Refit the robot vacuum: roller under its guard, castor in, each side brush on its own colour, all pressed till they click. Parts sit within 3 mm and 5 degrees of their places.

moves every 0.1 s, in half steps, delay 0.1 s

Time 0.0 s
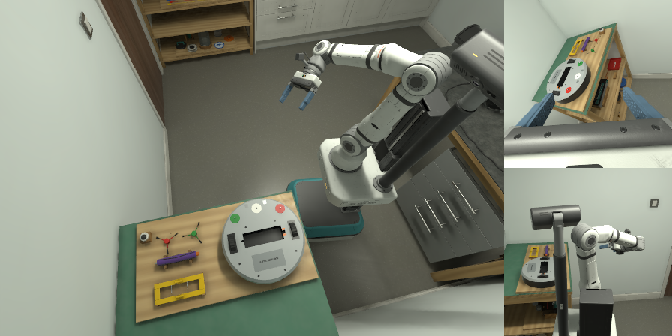C561 R538687423446548431445542572110e626628397

hold
B499500497
B498500490
B496500479
B494500465
R501500502 B492500451
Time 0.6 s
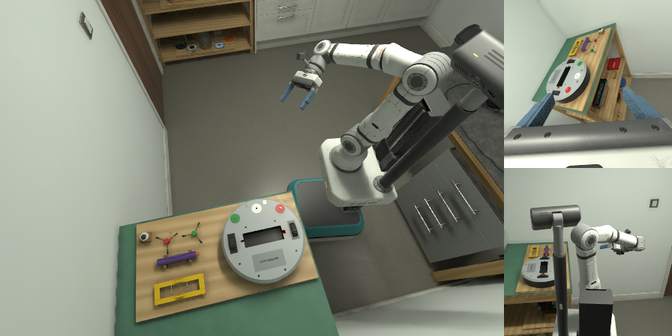C561 R539687424445548431446542573110e627628397

B491501438
R500500503 B489501425
B487502414
B485502405
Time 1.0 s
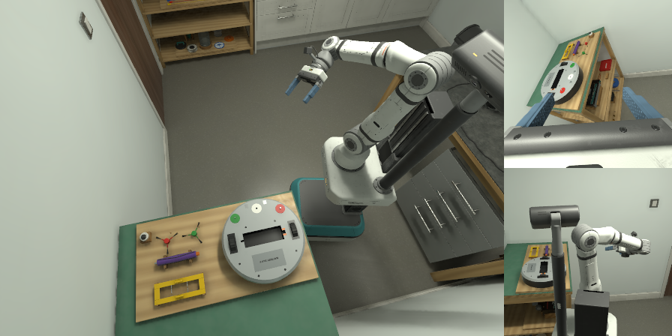C561 R545687434438548438454542578110e629628397

B484502396
B484503389
R503500500500502500500 B484503384
R500500503 B483504381
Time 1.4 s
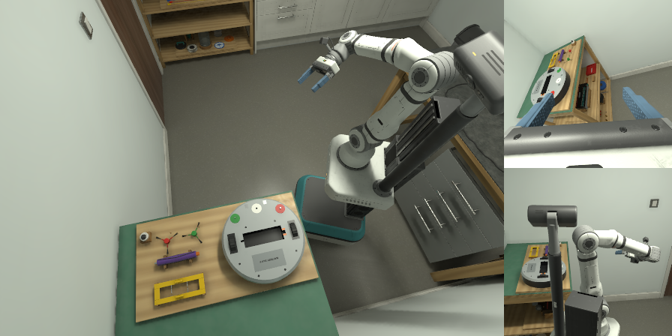C561 R558687451427548451470542586110e632628398

B481507381
B483505386
B486503391
B485508400
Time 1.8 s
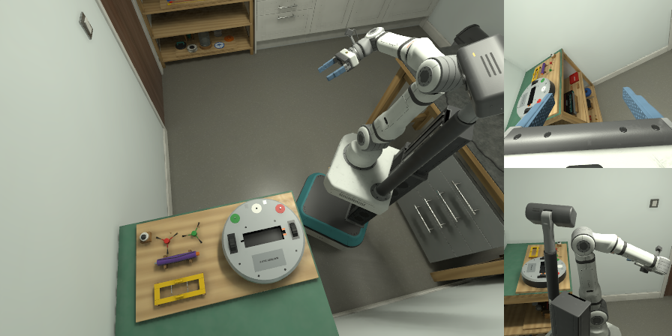C561 R579687468417548473495542591110e637628398

B485508411
R499500496 B489504422
R499506514 B488508430
B489509441
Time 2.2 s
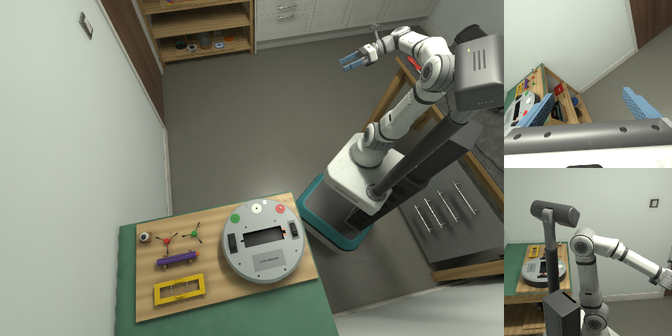C561 R600688482412548493516543589110e640628398

B492506452
B495508461
R497500500500498500500 B496509473
B499509483
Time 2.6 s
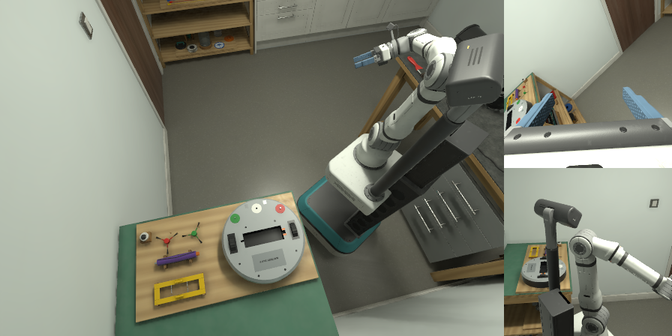C561 R614688484412548505528543586110e642628397

B502509492
B506509500
B510509505
B515509511
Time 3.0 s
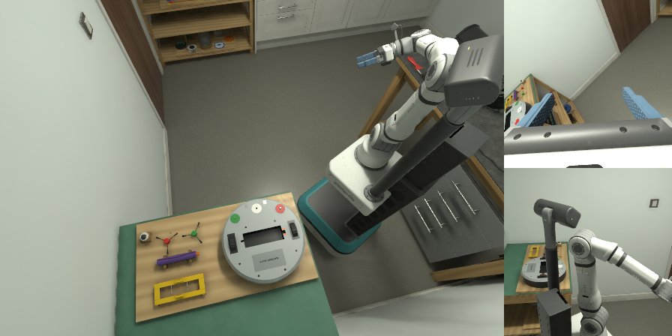C561 R616687484412548506529542586110e643628397

B520509515
B525509518
B528508518
B533508520
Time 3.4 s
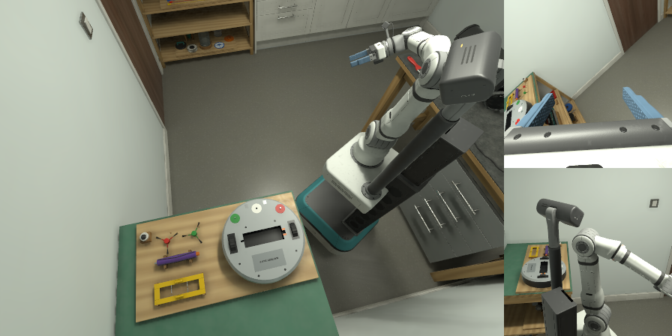C561 R607687487412548502525542587110e639628401

R497500500 B537507523
B541507527
B544506532
B547506537
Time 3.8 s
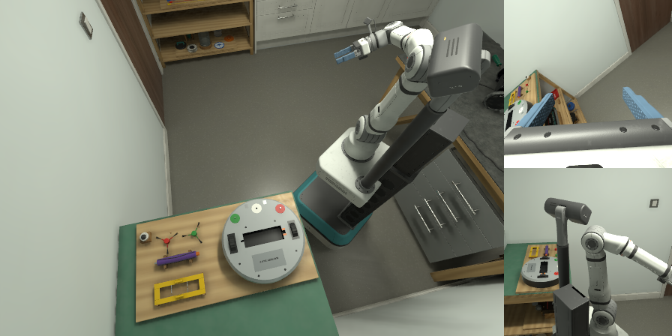C561 R591687492412548494517542589110e630628409

B550506541
B552506545
B555506550
B557506554
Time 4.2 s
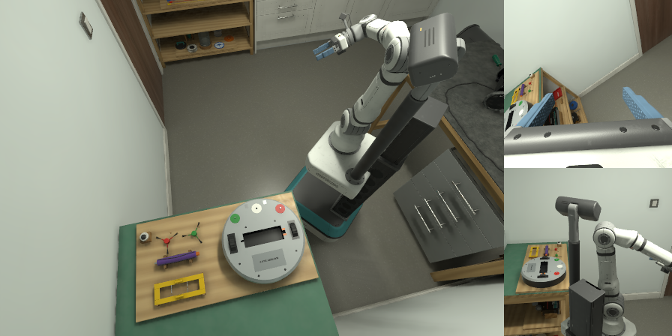C561 R568687498414548485507542590110e616628420

B559506557
B561506560
B563506563
B564506565
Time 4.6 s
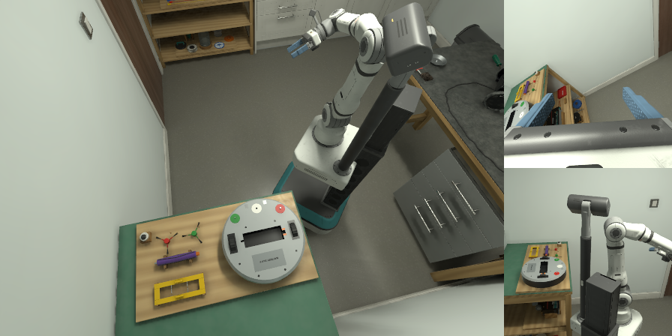C561 R539687501417548472494542590110e598628430

B564505564
B565506566
B565506565
B564506566
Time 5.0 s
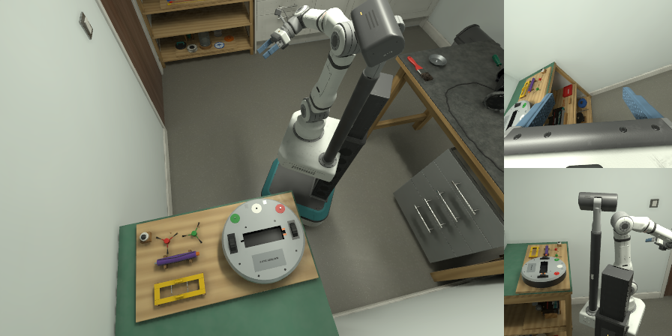C561 R506687499423548459479542588110e576628439

R502500499 B565507565
B563506563
B562506562
B561507560
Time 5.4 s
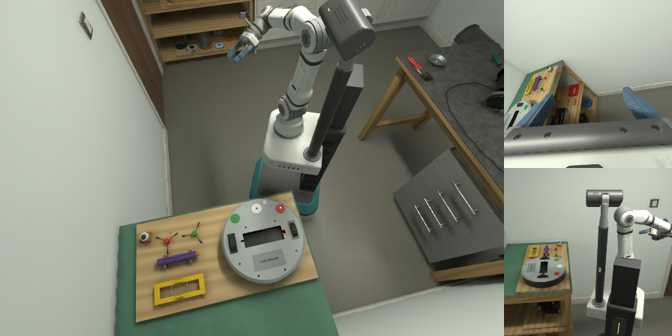C561 R473688491431548446464542583110e553628445

B560507557
B556506555
B554507553
B553508548
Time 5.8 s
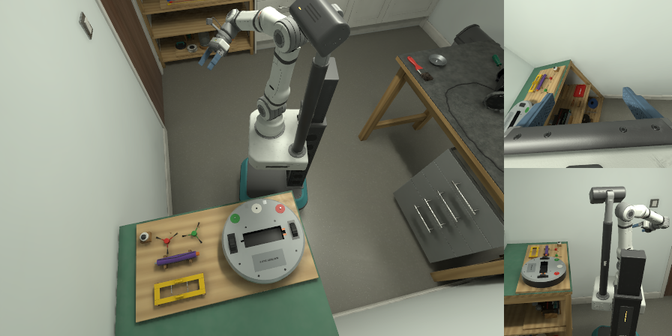C561 R445687479441548435450542576110e531628446

B549506544
B545506542
B543508538
B539507536
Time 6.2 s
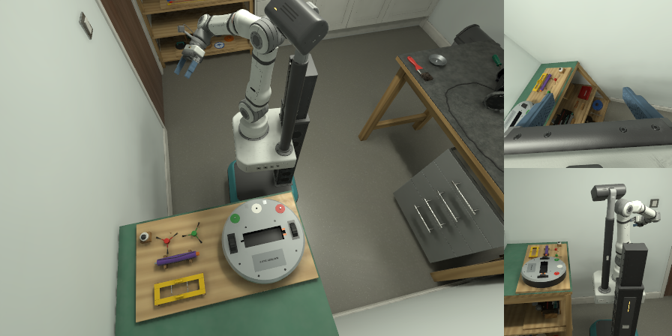C561 R422687465451548427440542568110e511628444

B536507533
B532508528
R500500500 B529508524
B525508520
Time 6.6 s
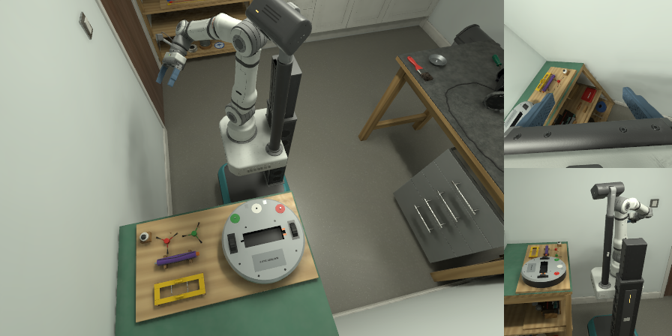C561 R406687452459548422433542561110e497628441

B522508515
R501500502 B518508510
B513508506
B509508504
